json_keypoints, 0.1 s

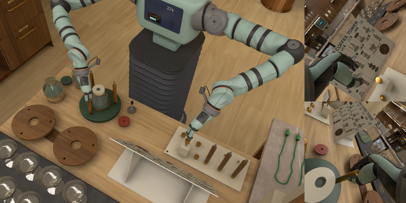R 471 -131 150, -1 -1 -100, 71 70 -1, 10, tips 12 29 104, 18 51 105, 3 52 105. L 421 357 230, 0 0 -100, -98 21 0, 30, tips 10 -18 104, 17 -61 106, 3 -61 105. Base. Camera 1005 438 1115, -56 -26 -79, -51 85 8
{"right": {"points": [472.0, -130.0, 269.8, 460.1, -141.5, 150.0, 481.5, -120.2, 149.7], "thumb": [11.8, 28.6, 104.3], "index": [18.2, 50.7, 105.2], "middle": [3.3, 51.9, 105.1]}, "left": {"points": [421.2, 358.0, 349.9, 396.7, 362.8, 229.9, 445.6, 352.1, 229.9], "thumb": [10.4, -18.0, 104.2], "index": [17.4, -60.5, 105.8], "middle": [3.3, -60.7, 105.4]}, "base": [0.0, 0.0, 0.000]}

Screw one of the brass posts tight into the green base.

{"right": {"points": [471.8, -130.9, 270.3, 462.2, -134.1, 150.4, 481.2, -127.8, 150.3], "thumb": [13.9, 44.4, 98.7], "index": [17.2, 40.5, 101.2], "middle": [4.1, 45.8, 102.9]}, "left": {"points": [421.4, 357.6, 350.4, 396.8, 362.4, 230.3, 445.7, 351.7, 230.4], "thumb": [10.5, -18.0, 104.2], "middle": [4.1, -61.0, 106.0]}, "base": [0.1, -0.1, 0.000]}
